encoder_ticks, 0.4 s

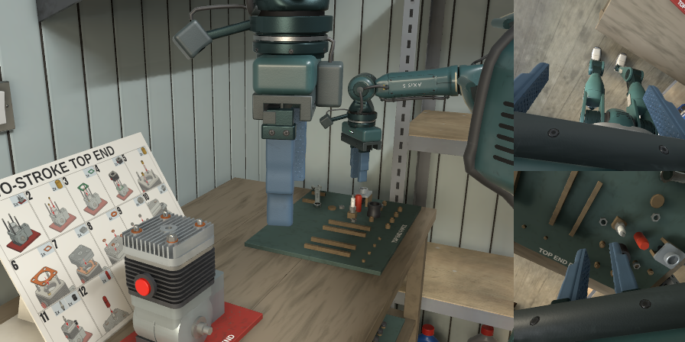R joints 114 108 -121 94 -98 83 -38, 272 -604 133, 0 0 -100, 46 -89 0, 24. L joints 137 47 -115 119 122 -85 64, 357 179 359, 0 0 -100, 0 -100 0, 110. Torso joints 486. Base. Camera 307 642 516, 16 -94 -29, -99 -17 0
3350,3272,672,3121,937,2995,1612,24,3602,2578,741,3404,3436,1076,2781,110,486,0,0,2048

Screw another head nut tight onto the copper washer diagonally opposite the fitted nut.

3361,3303,630,2942,943,2934,1262,24,3602,2578,741,3405,3435,1076,2781,110,487,0,0,2048
